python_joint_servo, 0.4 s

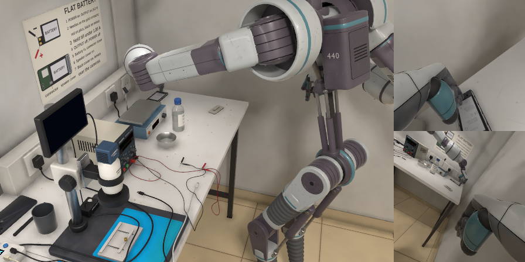R joints -34 13 43 138 79 -62 -53, 255 -387 76, 23 13 -97, 84 47 26, 0, tips 29 54 100, 26 60 154, 8 54 93. L joints 82 22 -78 56 93 -48 -42, 868 35 30, 1 0 -100, -43 90 0, 0, tips 30 -55 100, 26 -60 154, 8 -55 93. Torso joints 516. Base. Camera -591 1029 872, 64 -55 -53, -65 -76 0
right.servo_j([-0.593, 0.235, 0.745, 2.409, 1.384, -1.077, -0.922])
right.gripper.move(0.000)
right.move_thumb(0.029, 0.054, 0.100)
right.move_index(0.026, 0.060, 0.154)
right.move_middle(0.008, 0.054, 0.093)
left.servo_j([1.437, 0.388, -1.355, 0.986, 1.628, -0.844, -0.731])
left.gripper.move(0.000)
left.move_thumb(0.030, -0.055, 0.100)
left.move_index(0.026, -0.060, 0.154)
left.move_middle(0.008, -0.055, 0.093)
torso.move(0.516)
base.move(0.000, 0.000, 0.000)

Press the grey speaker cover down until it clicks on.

right.move_thumb(0.029, 0.055, 0.099)
right.move_index(0.025, 0.060, 0.154)
left.servo_j([1.432, 0.385, -1.353, 0.978, 1.628, -0.843, -0.739])
